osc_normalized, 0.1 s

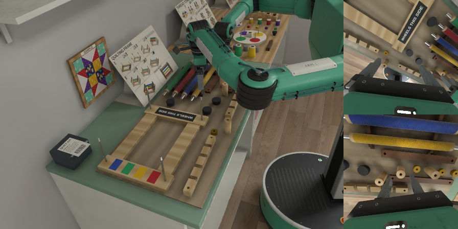R 512 -227 937, 0 0 -100, -9 -100 0, 50. L 615 57 1054, 0 0 -100, 0 -100 0, 110. Base. Camera 576 1081 1677, 14 -78 -61, -99 -9 -10

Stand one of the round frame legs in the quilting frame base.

[0.003, 0.001, -0.022, 0.000, 0.000, 0.000, 0.10, -0.027, -0.003, 0.000, 0.000, 0.000, 0.000, -1.00, 0.000, 0.000, 0.000]
